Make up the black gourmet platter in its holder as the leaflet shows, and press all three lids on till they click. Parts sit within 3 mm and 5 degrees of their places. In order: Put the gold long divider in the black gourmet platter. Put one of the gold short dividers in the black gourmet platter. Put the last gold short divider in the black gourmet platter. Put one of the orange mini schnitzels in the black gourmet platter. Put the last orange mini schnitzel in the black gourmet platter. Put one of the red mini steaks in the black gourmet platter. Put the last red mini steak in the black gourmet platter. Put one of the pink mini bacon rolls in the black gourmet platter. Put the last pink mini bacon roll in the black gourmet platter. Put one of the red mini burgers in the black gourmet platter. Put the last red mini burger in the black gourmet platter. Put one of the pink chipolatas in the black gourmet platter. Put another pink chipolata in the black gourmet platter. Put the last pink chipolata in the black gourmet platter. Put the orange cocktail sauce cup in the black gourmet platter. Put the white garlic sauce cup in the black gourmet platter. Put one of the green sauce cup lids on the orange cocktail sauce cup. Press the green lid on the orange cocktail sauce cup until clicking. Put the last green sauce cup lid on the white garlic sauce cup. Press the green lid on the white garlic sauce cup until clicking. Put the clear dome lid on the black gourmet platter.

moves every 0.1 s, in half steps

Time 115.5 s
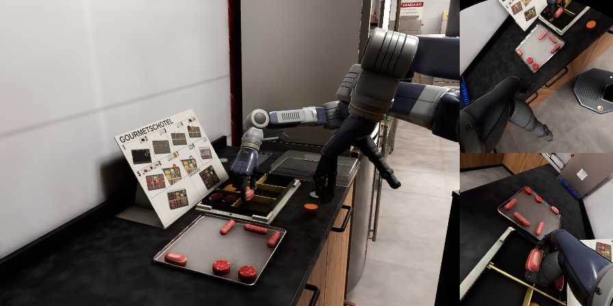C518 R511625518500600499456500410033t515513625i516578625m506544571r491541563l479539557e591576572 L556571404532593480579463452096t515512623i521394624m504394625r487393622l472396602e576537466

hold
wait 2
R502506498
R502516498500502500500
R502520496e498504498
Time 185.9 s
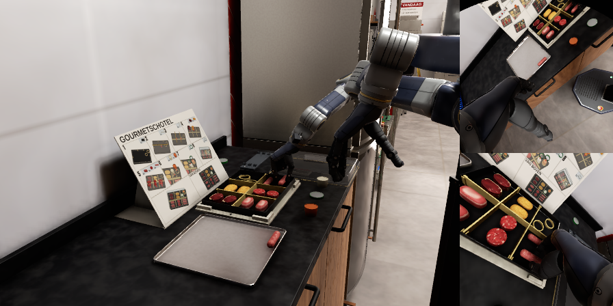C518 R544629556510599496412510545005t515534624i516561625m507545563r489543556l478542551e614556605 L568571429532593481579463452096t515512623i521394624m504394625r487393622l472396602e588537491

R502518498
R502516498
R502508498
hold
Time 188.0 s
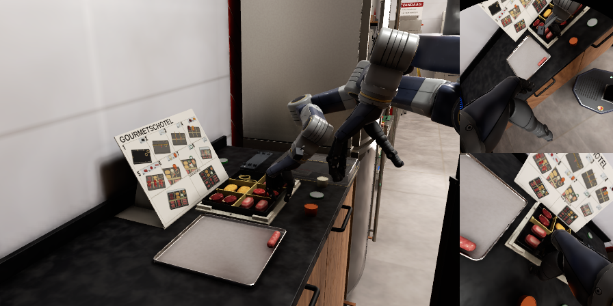C518 R534624505506600497410507544011t515528624i516565626m506543574r490541565l479539559e564571575 L568571429532593481579463452096t515512623i521394624m504394625r487393622l472396602e588537491

R485498395500498502500r500499501
R485498397500498502500e451508402
R488498411500498502500e462500413
R492498428500498502500e476500430
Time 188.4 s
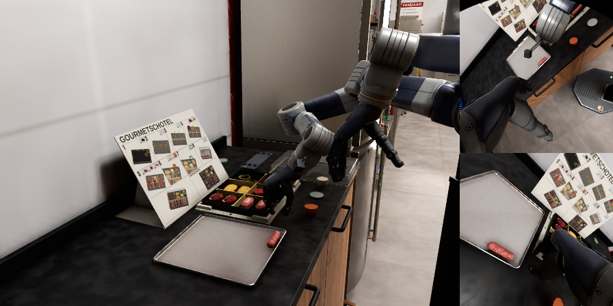C518 R531624486506600498410506543011t515528624i516565626m506543574r490540566l479539559e553574554 L568571429532593481579463452096t515512623i521394624m504394625r487393622l472396602e588537491

R494498448e484496453
R497498468498498502500e491498471
R499498486
R502500496
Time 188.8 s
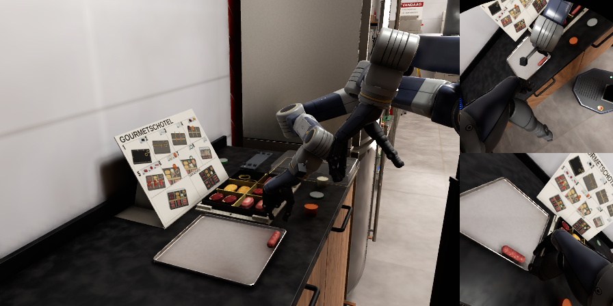C518 R529624478505600498409505542011t515528624i516565626m506543574r490540566l479539559e550574546 L568571428532593481579463452096t515512623i521394624m504394625r487393622l472396602e588537491

hold
hold
hold
R497512492
R493526485
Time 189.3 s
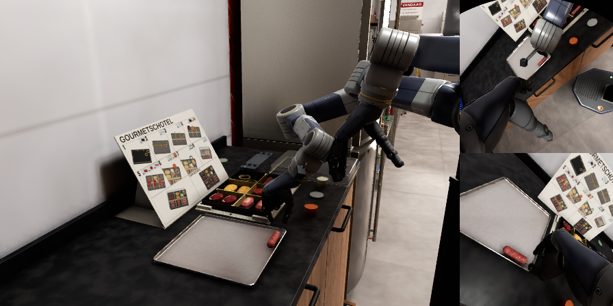C518 R529626477505600498409505542011t515528624i516565626m506543574r490540566l479539559e550574545 L568571429532593481579463452096t515512623i521394624m504394625r487393622l472396602e588537491

R492532483
R493532485
R493522493
R494512501
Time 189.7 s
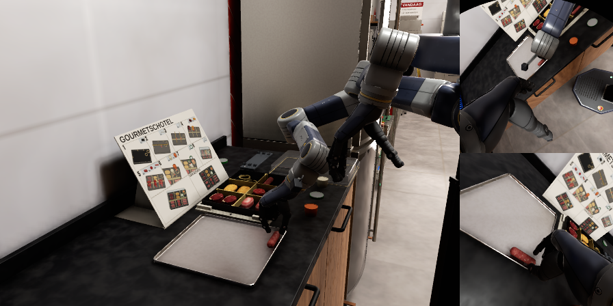C518 R527632475505600498409506542011t515528624i516565626m506543574r490540566l479539559e551577543 L568571428532593481579463452096t515512623i521394624m504394625r487393622l472396602e588537491

R490504505
R488502505
R492506505
R496510502e498494500
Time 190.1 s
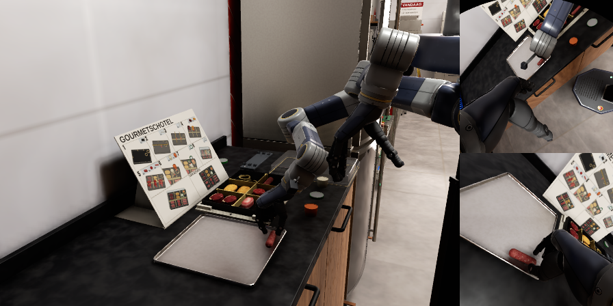C518 R525633476505600498409506542011t515528624i516565626m506543574r490540566l479539559e551577544 L568571429532593481579463452096t515512623i521394624m504394625r487393622l472396602e588537491

Re498494498
hold
hold
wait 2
R502500500502494500500
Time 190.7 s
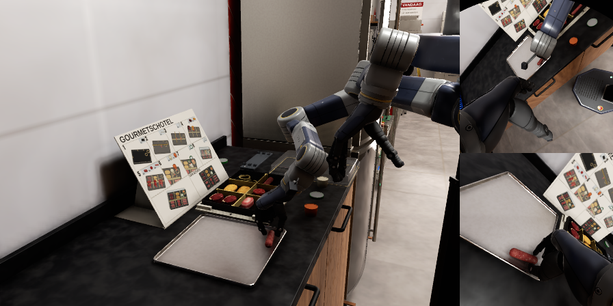C518 R524634476505600498409505542011t515528624i516565626m506543574r490540566l479539559e551576544 L568571429532593481579463452096t515512623i521394624m504394625r487393622l472396602e588537491

R502500500502488500500
R502498500500482500500
R502498498498480500500
R502498498500486502500
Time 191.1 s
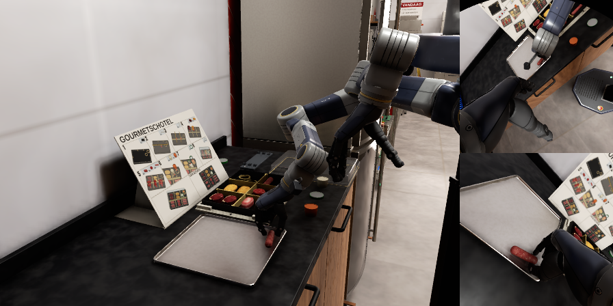C518 R524634476505600498405506530011t515528624i516565626m506543574r490540566l479539559e551575547 L568571428532593481579463452096t515512623i521394624m504394625r487393622l472396602e588537491

R502498498500490502500
R502500498500494500500
hold
hold
hold
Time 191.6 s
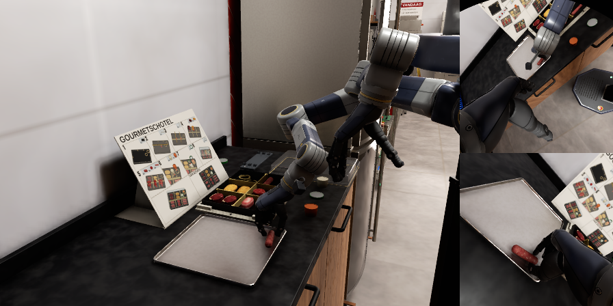C518 R524634476505600499403505526011t515528624i516565626m506543574r490540566l479539559e551575547 L568571429532593481579463452096t515512623i521394624m504394625r487393622l472396602e588537491

Rt500504500i500494499
hold
Rt500504500i500494500
Rt500501500i500499500
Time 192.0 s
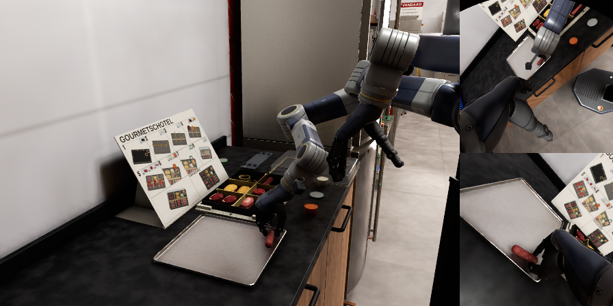C518 R524634476505600499404505526007t515531624i515561626m506543574r490540566l479539559e551575547 L568571429532593481579463452096t515512623i521394624m504394625r487393622l472396602e588537491

Rt501505498i501495498m500500498r500501499l500500499
Rt501510497i501491496m500500497r500500497l500500497
R502492500m500500497l501500497
R502482500m500500497r500500497
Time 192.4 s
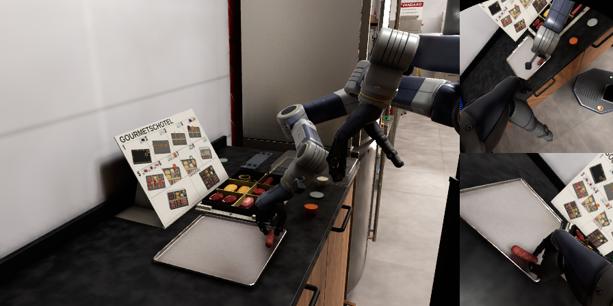C518 R524633476505600499404505526005t515531624i516559625m506544571r490540563l479539557e551575547 L568571429532593481579463452096t515512623i521394624m504394625r487393622l472396602e588537491

R502466500i501492498m500500497r500500497l501501498
R502450500m500500497l500500498e490476499
R503444514504502500500m500500497r500500497l500500498e488470505
R507444536506506497500m500500497l500500498e494470519
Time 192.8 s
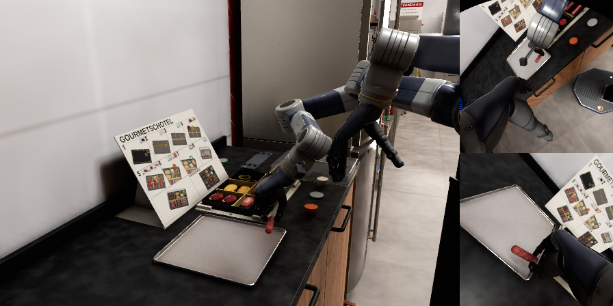C518 R524624477505600500404505527005t515532624i516560625m506544568r490540560l479540555e550570548 L568571428532593481579463452096t515512623i521394624m504394625r487393622l472396602e588537491

R511458557508506497500m500500497r500501497l500501498
R515480577508506497500
R518496591508506497500m500500497r500501498l500501498
R518500597508504497500e535494579
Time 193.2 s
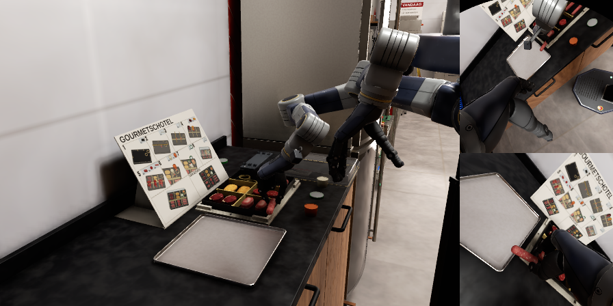C518 R527618493507600505405505531005t515532624i516560625m506544565r490541558l478541552e553568561 L568571428532593481579463452096t515512623i521394624m504394625r487393622l472396602e588537491

R519500599508506497500e539486579
R518498597508506497500m500501499r500501499l500501499e545484578
R518498597508506497500e553486576
R518498597508506497500e559482573
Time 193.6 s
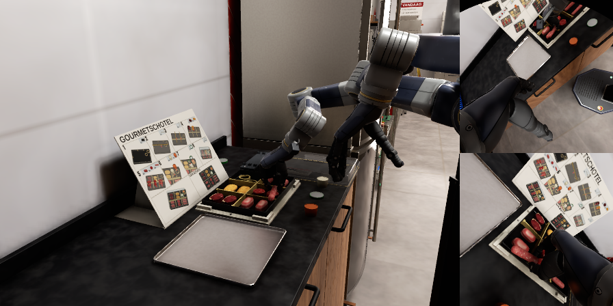C518 R531618516509599510407505536006t515532624i516560625m507545563r490542556l478542551e564565579 L568571429532593481579463452096t515512623i521394624m504394625r487393622l472396602e588537491

R518500597508506497500r500502499e562476567
R518500597508506497500
R516498597508506497500
R516498597508506495500e577470554
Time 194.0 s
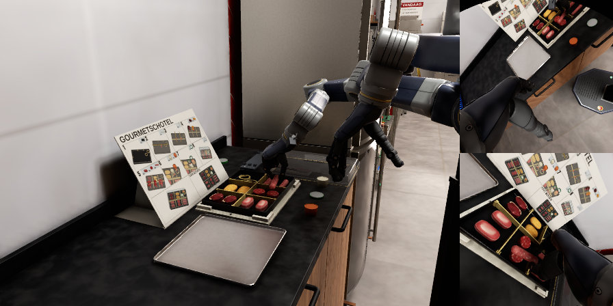C518 R535618538512598515409505540006t515532624i516560625m507545563r490543555l478542551e580560594 L568571429532593481579463452096t515512623i521394624m504394625r487393622l472396602e588537491

R518498593508506495500e574464546
R515498585508504497500
R514504573508504497500
R511512557506504497500
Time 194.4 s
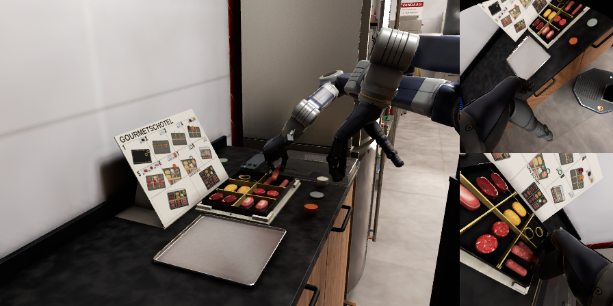C518 R539619560516597520411506544006t515532624i516560625m507545563r490543555l478542551e596554602 L568571429532593481579463452096t515512623i521394624m504394625r487393622l472396602e588537491

R507518538504504500500
R504520518504504500500
R502516504
R502508498
